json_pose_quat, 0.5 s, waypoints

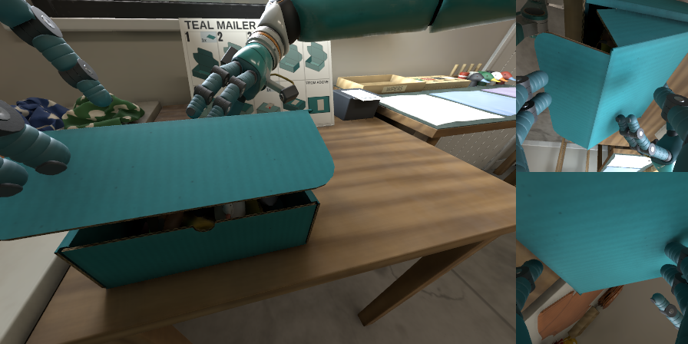R 444 -3 121, -55 61 -57, -71 0 70, 116, tips 0 -67 145, 12 66 147, -12 66 147. L 338 87 194, 5 -33 -94, 99 13 0, 100, tips 0 59 146, 12 -58 146, -12 -58 147. Base. Head -12 38. Camera 189 -18 237, 77 -16 -61, -21 -98 0
{"right": {"position": [0.444, -0.003, 0.121], "rotation": [0.042, 0.534, -0.706, -0.464], "gripper": 0.116, "thumb": [0.000, -0.067, 0.145], "index": [0.012, 0.066, 0.147], "middle": [-0.012, 0.066, 0.147]}, "left": {"position": [0.338, 0.087, 0.194], "rotation": [0.130, 0.650, 0.741, -0.111], "gripper": 0.100, "thumb": [0.000, 0.059, 0.146], "index": [0.012, -0.058, 0.146], "middle": [-0.012, -0.058, 0.147]}, "base": [0.000, 0.000, 0.000], "head": [-0.210, 0.662]}

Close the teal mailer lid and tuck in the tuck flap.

{"right": {"position": [0.443, -0.003, 0.121], "rotation": [0.046, 0.531, -0.707, -0.466], "index": [0.012, 0.063, 0.147], "middle": [-0.012, 0.066, 0.146]}, "left": {"position": [0.338, 0.048, 0.184], "rotation": [0.131, 0.648, 0.741, -0.113], "gripper": 0.101, "thumb": [0.000, 0.060, 0.145]}, "base": [0.000, 0.000, 0.001], "head": [-0.217, 0.649]}
